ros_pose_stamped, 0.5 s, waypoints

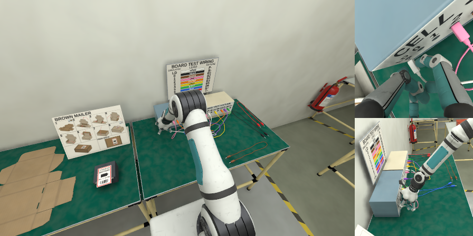R 778 23 937, 53 7 -85, -85 7 -52, 39, tips 0 28 100, 17 -5 145, 16 22 109, -16 22 108, -18 -6 146. Base. Camera 22 160 1731, 69 -24 -68, -32 -95 0
pose: {position: {x: 0.7776, y: 0.0229, z: 0.9368}, orientation: {x: -0.663, y: 0.695, z: -0.162, w: 0.226}}
gripper: {position: 0.0391}
thumb: {thumb_x: 0.0000, thumb_y: 0.0280, thumb_z: 0.0999}
index: {index_x: 0.0167, index_y: -0.0049, index_z: 0.1452}
middle: {middle_x: 0.0161, middle_y: 0.0222, middle_z: 0.1086}
ring: {ring_x: -0.0160, ring_y: 0.0221, ring_z: 0.1082}
little: {little_x: -0.0175, little_y: -0.0058, little_z: 0.1459}
base: {forward: 0.0000, left: 0.0000, turn_left: 0.000}

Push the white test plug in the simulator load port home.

pose: {position: {x: 0.7678, y: 0.0226, z: 0.9351}, orientation: {x: -0.671, y: 0.691, z: -0.151, w: 0.222}}
gripper: {position: 0.0394}
thumb: {thumb_x: 0.0000, thumb_y: 0.0285, thumb_z: 0.0998}
index: {index_x: 0.0171, index_y: -0.0053, index_z: 0.1459}
middle: {middle_x: 0.0157, middle_y: 0.0222, middle_z: 0.1090}
ring: {ring_x: -0.0156, ring_y: 0.0222, ring_z: 0.1078}
little: {little_x: -0.0173, little_y: -0.0059, little_z: 0.1460}
base: {forward: 0.0000, left: -0.0001, turn_left: 0.000}
